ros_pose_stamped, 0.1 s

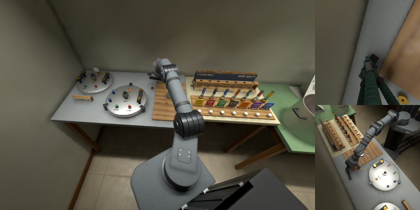R 813 -325 32, 50 -32 -80, -80 -52 -29, 3. Base. Head -28 51. Camera 5 133 757, 55 -30 -78, -47 -88 0
pose: {position: {x: 0.8132, y: -0.3250, z: 0.0317}, orientation: {x: 0.815, y: -0.488, z: 0.313, w: 0.010}}
gripper: {position: 0.0034}
base: {forward: 0.0000, left: 0.0000, turn_left: 0.000}
head: {pan: -0.490, tilt: 0.893}

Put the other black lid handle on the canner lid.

pose: {position: {x: 0.8228, y: -0.3049, z: 0.0257}, orientation: {x: 0.819, y: -0.486, z: 0.305, w: 0.009}}
gripper: {position: 0.0068}
